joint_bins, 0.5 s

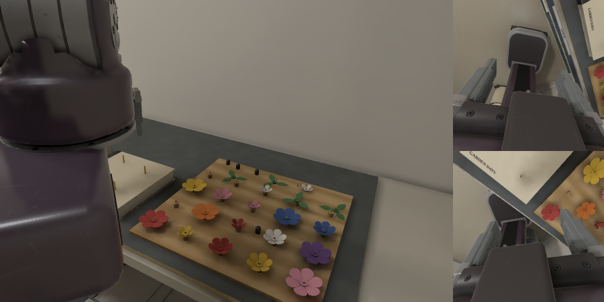R joints 9 17 25 122 0 15 -10, 341 -236 216, 0 0 -100, 0 -100 0, 94. L joints -29 18 14 118 0 31 29, 349 29 276, 0 0 -100, 0 -100 0, 94. Torso joints 843. Base. Camera -285 -218 469, 82 -36 -44, -39 -92 4

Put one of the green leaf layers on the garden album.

186 142 137 120 131 113 84 174 128 128 128 128 128 128 128 255 128 128 128 128
